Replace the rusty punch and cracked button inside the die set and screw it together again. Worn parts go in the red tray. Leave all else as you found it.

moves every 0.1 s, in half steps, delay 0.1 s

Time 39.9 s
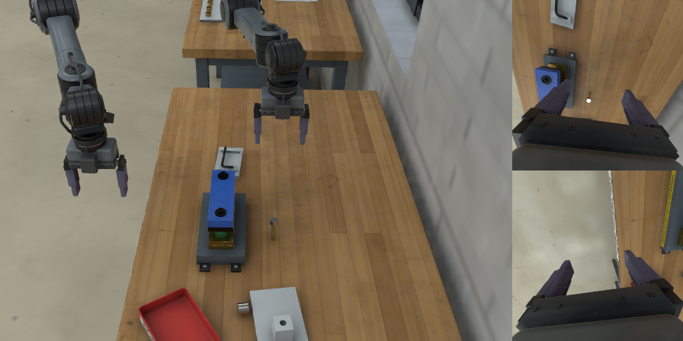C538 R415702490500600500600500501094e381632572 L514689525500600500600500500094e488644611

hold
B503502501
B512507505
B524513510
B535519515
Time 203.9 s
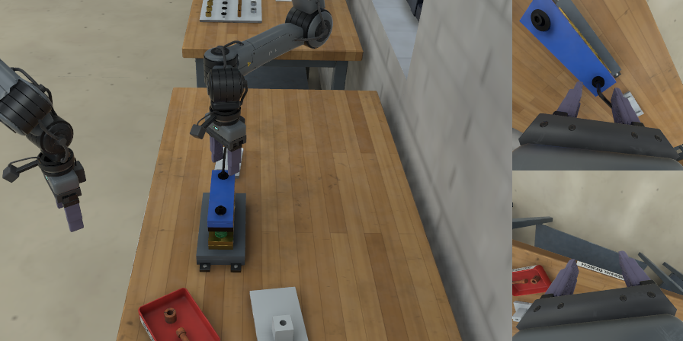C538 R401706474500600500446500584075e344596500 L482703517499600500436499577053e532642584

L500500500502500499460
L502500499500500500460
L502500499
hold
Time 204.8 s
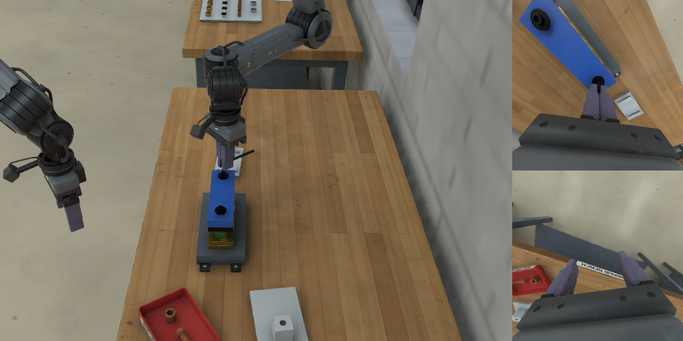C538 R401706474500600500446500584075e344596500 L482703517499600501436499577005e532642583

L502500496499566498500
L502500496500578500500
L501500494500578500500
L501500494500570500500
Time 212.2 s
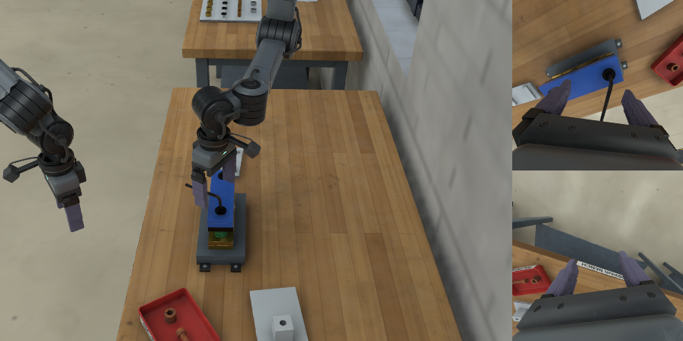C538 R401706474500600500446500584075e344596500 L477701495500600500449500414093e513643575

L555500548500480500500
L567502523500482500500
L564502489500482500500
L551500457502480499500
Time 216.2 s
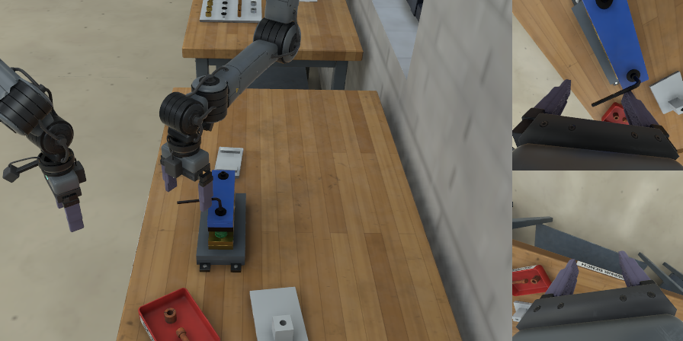C538 R401706474500600500446500584075e344596500 L462702488500600500580500440094e512643564

L547502546500480500500
L566502517500482500500
L569502481502482499500
L558500450502480499500
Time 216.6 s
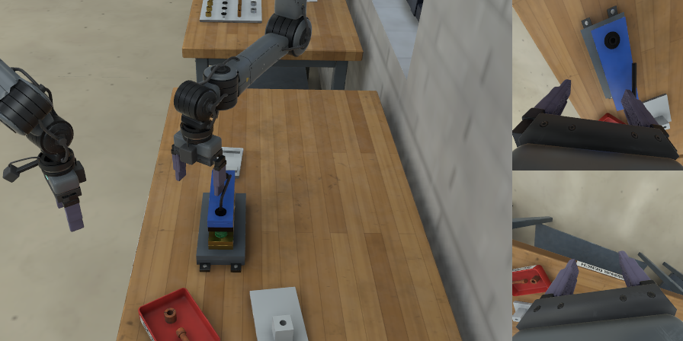C538 R401706474500600500446500584075e344596500 L473702498500600499588499453093e519644575

L531500427500480500500
L500500416500482500500
L464498426500482500500
L438498445500480500500
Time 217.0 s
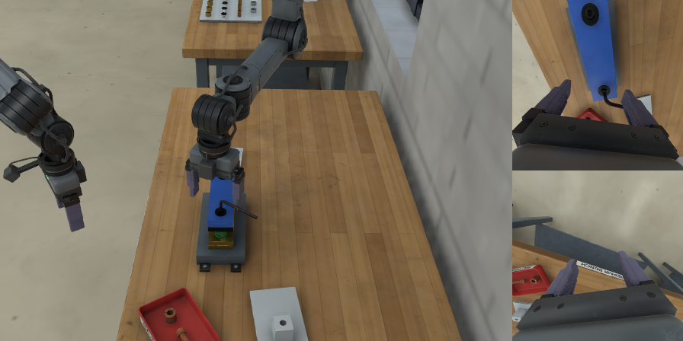C538 R401706474500600500446500584075e344596500 L478703484500600500594500465093e515643567

L425500480499480498500
L427500512497482499500
L446502542498482501500
L472502564501482502500
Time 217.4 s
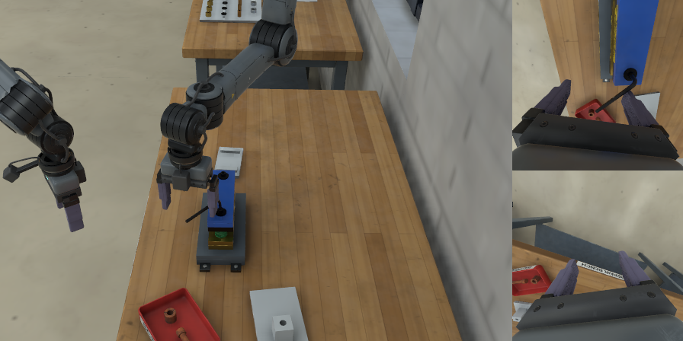C538 R401706474500600500446500584075e344596500 L461702480501600500598499482094e509642558

L509500566500482500500
L540500555500480500500
L569502529500480500500
L585502499500482500460
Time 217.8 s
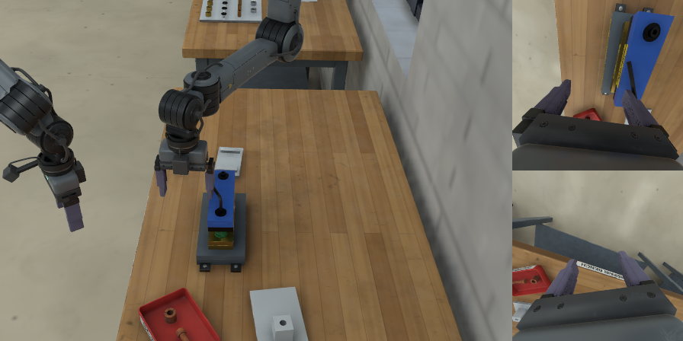C538 R401706474500600500446500584075e344596500 L465702492500600500600500496093e516643569

L581502456500482500460
L562500426500482500460
L532498443500488500500
L510500479
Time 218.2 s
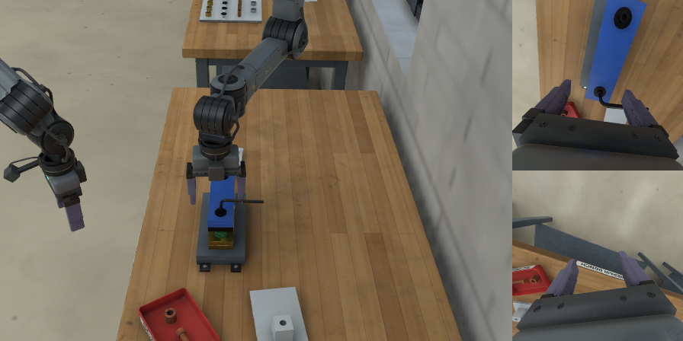C538 R401706474500600500446500584075e344596500 L481703482500600500599500510087e515643565

L501502502500500500460
L498500501500502500460
L499498498499500498460
L500500500499500498460
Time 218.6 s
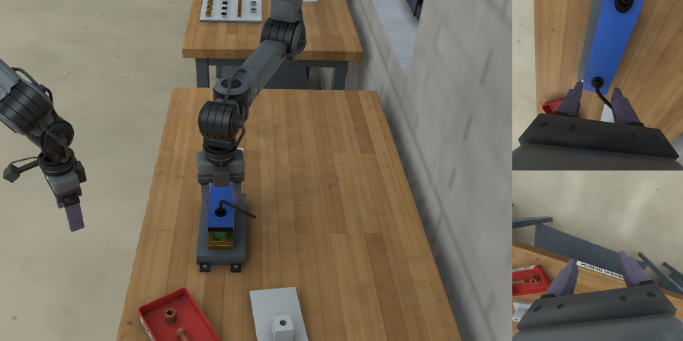C538 R401706474500600500446500584075e344596500 L481703482500600500599500510044e515643565

L500500500500500500463
hold
hold
hold
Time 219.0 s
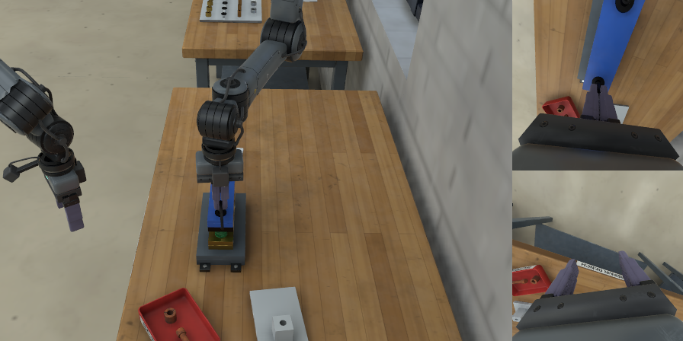C538 R401706474500600500446500584075e344596500 L481703482500600500599500510005e515643565

hold
L499500498500534500500
L497500499500566500500
L497500499500578500500
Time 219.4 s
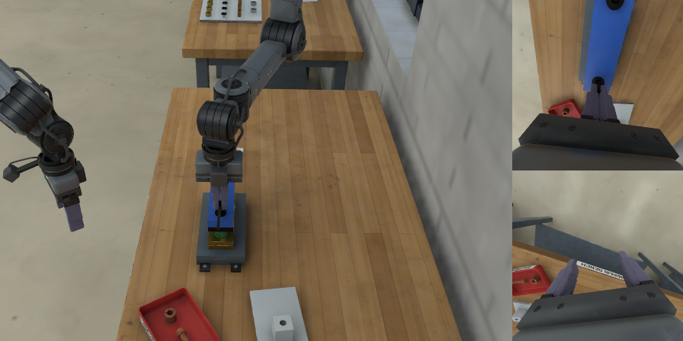C538 R401706474500600500446500584075e344596500 L481703482500600500600500493005e515643565

L496500501500578500500
L496500501500570500500
L497500502498562501500
L498500501498556501500
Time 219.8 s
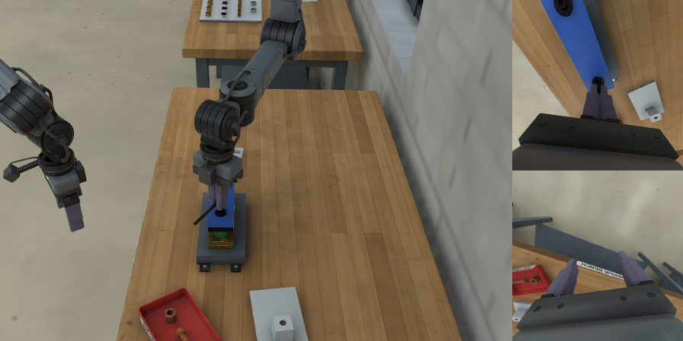C538 R401706474500600500446500584075e344596500 L480703482500600500581500441005e515643565

L497500502500552500500
L497500502500552500500
L497500502500554500500
L497500502499554498500
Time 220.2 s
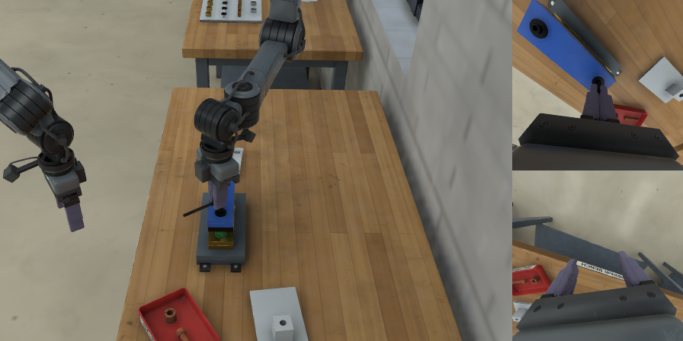C538 R401706474500600500446500584075e344596500 L480703482499600500548500412005e514643565

L498500504499552498500
L498500504500542500500
L500500500500500500500
L500500500
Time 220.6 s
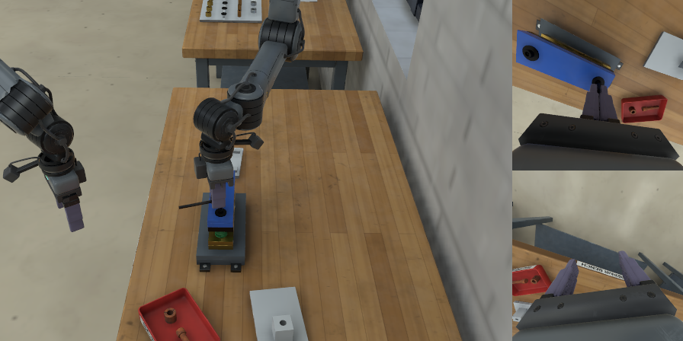C538 R401706474500600500446500584075e344596500 L480703483499600500527500404005e514643565

hold
hold
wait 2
L500500500500494500500
L500500500500490500500
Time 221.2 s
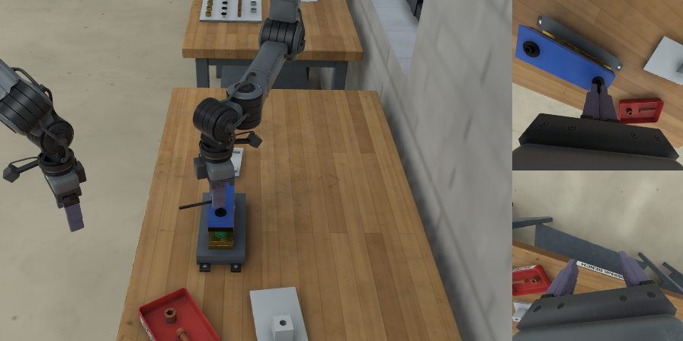C538 R401706474500600500446500584075e344596500 L479703483500600500531500405005e514643565

L500500500500492500500
hold
L500498500
L500494500
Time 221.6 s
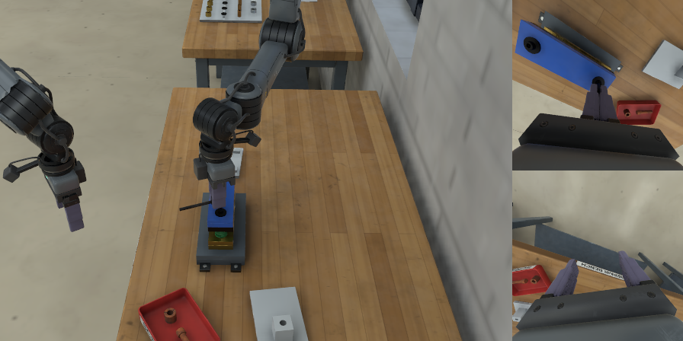C538 R401706474500600500446500584075e344596500 L480703483500600500536500407005e514643565

hold
hold
hold
R524492511501514483461 L498482504496494501500
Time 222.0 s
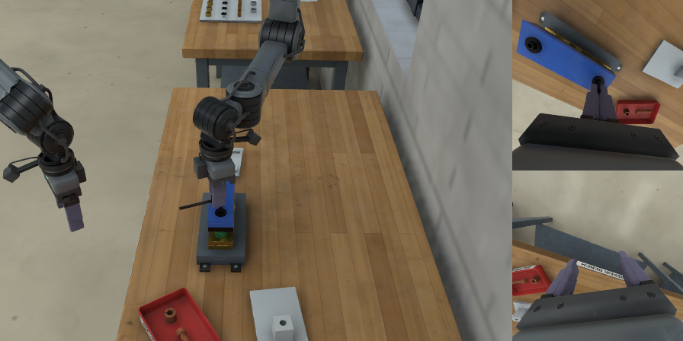C538 R401706474500600500446500584075e344596500 L480702483500600500536500407005e514643565

R553482523502532463500 L494468506488486503500
R577470538507548445500 L485472517472464509500
R597462542515558431500 L480482525459446515500
R590462539520552435500 L479494530461448521500
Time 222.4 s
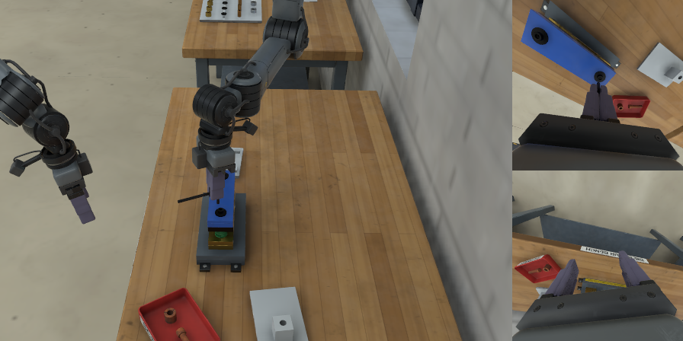C538 R414701480531595500473509596068e334596511 L477696485497599484554488417005e527643573

R573464531520540446500 L480500525466456522500
R564466525520534451500 L480500518469460522500
R565468527524532449500 L483504521470460527500e584468457
R571466532531532444500 L483506528467458533500e550478467
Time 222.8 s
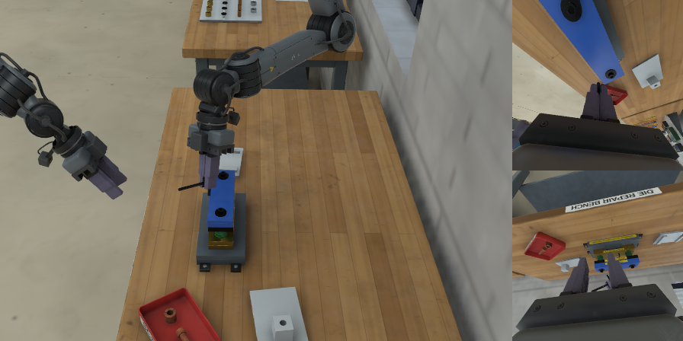C538 R431694487566575498506497600036e331598519 L473696490492590457581481445005e551637567

R573462536537532443500 L482506531464456536500e512494492
R581460536541528442500 L480504532462452544500e481510529
R587462534541522442500 L477502534457450554500e463518560
R577476526533514455500 L481502534460458552500e461516561
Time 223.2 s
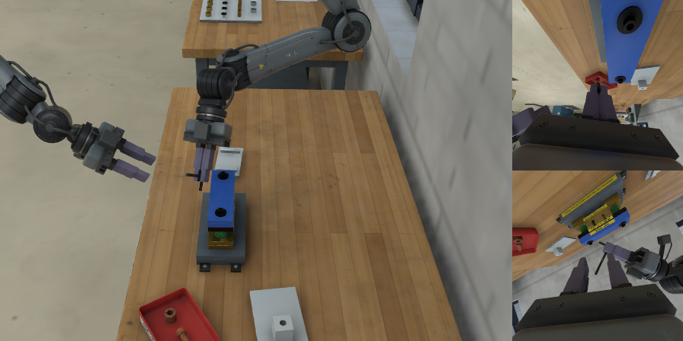C538 R448685494591541497519463591036e334608525 L468697497485570431598501480005e549638572

R560490516519508474500 L484500527471472540500e469510544
R537496502508504487500 L489498512482484524500e479506523
Le491502508
R502500499
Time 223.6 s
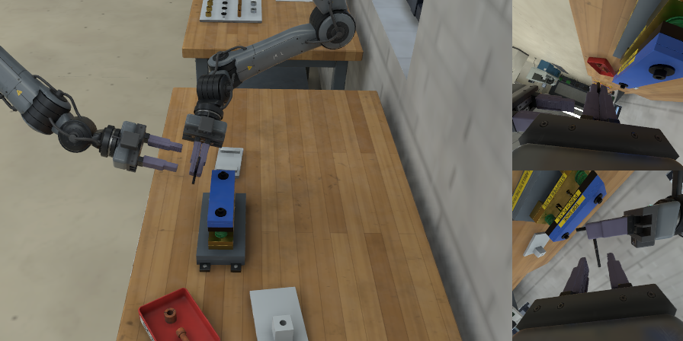C538 R459683497597524496516448584036e339614526 L465697502484551416597524496005e545639578

hold
hold
R510502501
R523506499
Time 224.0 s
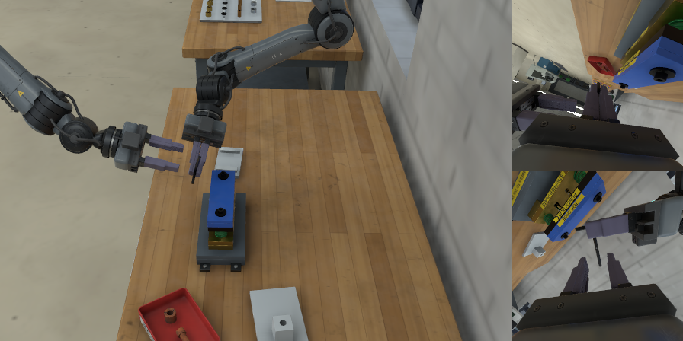C538 R459683497597524496516448584036e340615526 L465697502484551416597523496005e545639578

R535508499
R538508499e525516486
R533508500497500499500
R528508499
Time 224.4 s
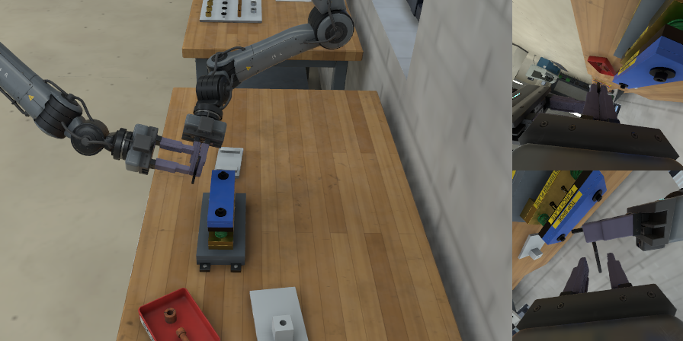C538 R467685497597524496516448584036e345619524 L465697502484552416597523496005e545639578

R519506500
R507502500
hold
R500500500500500500464
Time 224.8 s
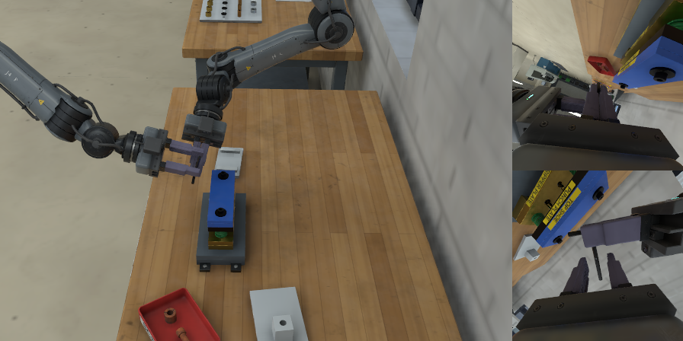C538 R470686497597523496516449585036e347620524 L465697502484552416597523496005e545639578

hold
hold
hold
hold
hold
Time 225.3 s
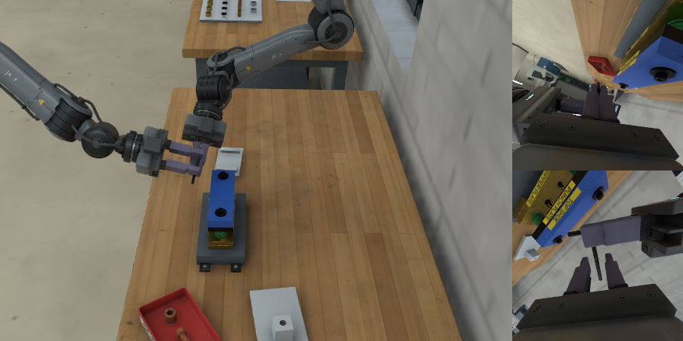C538 R470686497597523496516449585015e347620524 L465697502484552416597523496005e545639578

hold
L500500500501500502500
hold
hold
L500500500500500500531
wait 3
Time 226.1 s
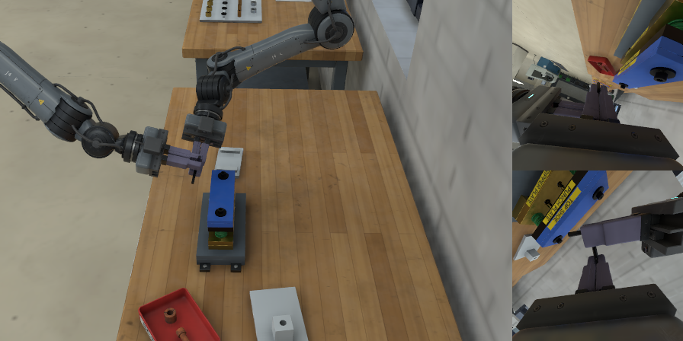C538 R470686497597523496516449585006e347620524 L465697502484551416597524496005e545639578

hold
hold
hold
hold
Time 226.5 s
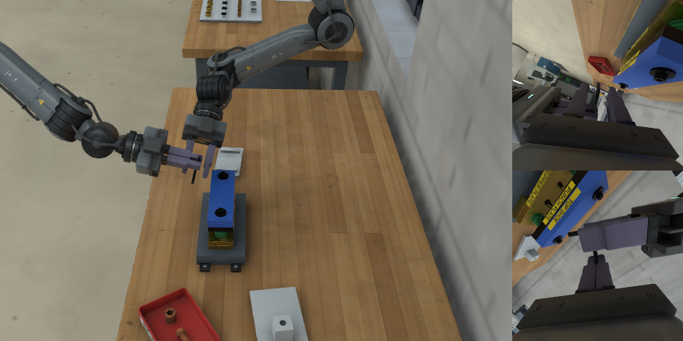C538 R470686497597523496516449585006e347620524 L465697502484551416597524496036e545639578

L500496507
L504484528
L515472545507500496500
L535470546523504485500
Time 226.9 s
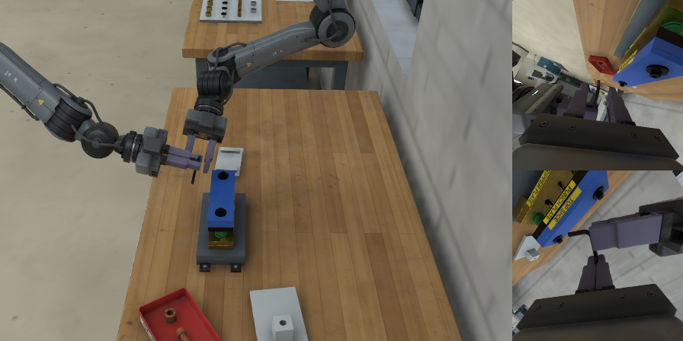C538 R470686497597523496516449585006e347620524 L467694507485554417597523497036e547638582

R501502504496498505500 L556476531542508477500
R504512521484494513500 L582490509564510473500e543480522
R507524536473490520500 L594498494572510472500e521486536
R509528547466488525500 L584502498557506482500e511488538
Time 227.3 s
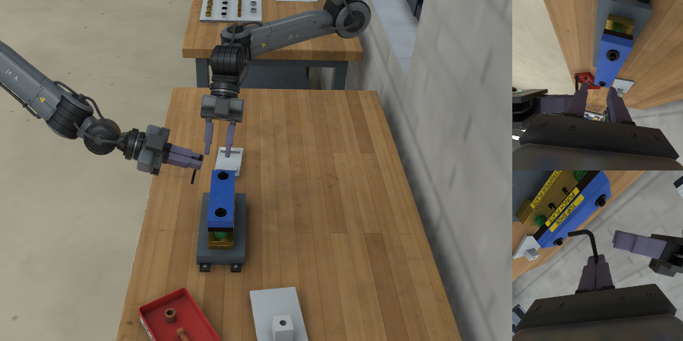C538 R471688502595531497516461591006e347620523 L483691510493585448600505495036e555634587

R507528548464486526500 L567502500541500493500e490492554
R507528548466484525500 L562504503534496494500e448504577
R507532551464480528500 L566506502533494495500e400516577
R510544570451470539500 L589510504538488497500
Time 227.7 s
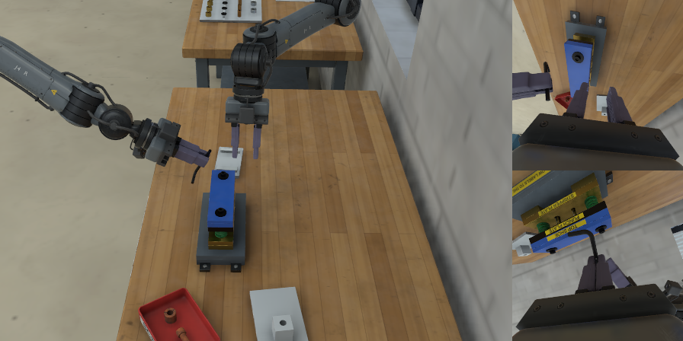C538 R473695512587549497509490599006e348620522 L497691511498597475600501498036e543635602

R513554589442458550500 L604512509541484497500
R515556600441448553500 L588510510532484498500
R512558599445440555500e573536484 L557506503519488500500
R508558600452434555500e591538479 L528502499509494499500
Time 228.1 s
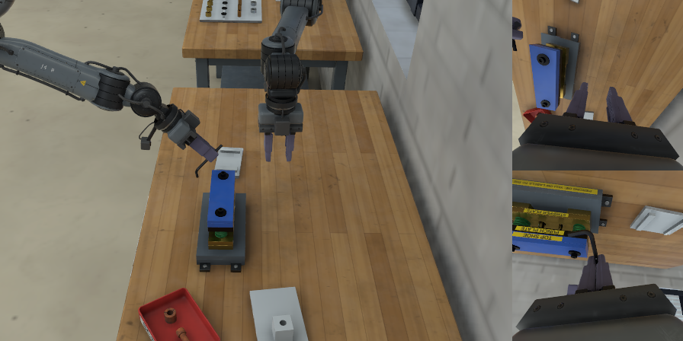C538 R475708534563578498467529590006e360627521 L515694513500600499600501508036e526638603

R508556597458430553500 L508500497
R508554600466426553500
R508552597473424554500
R507548591482426550500
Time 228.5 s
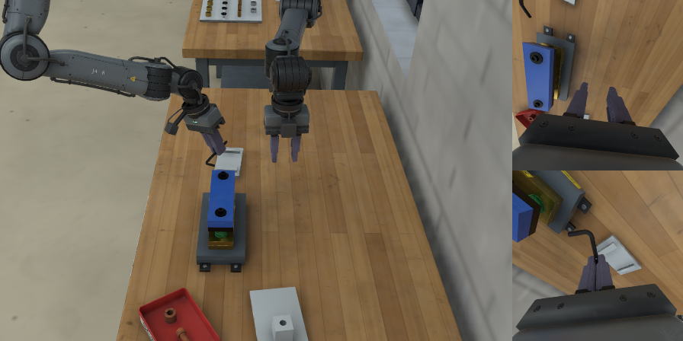C538 R477718553532595500420527554006e378634519 L516694513500600500600500509036e527639602

R506542582489432545500
R504530564496450534500
R503518541500468522500
R498510516500484512500
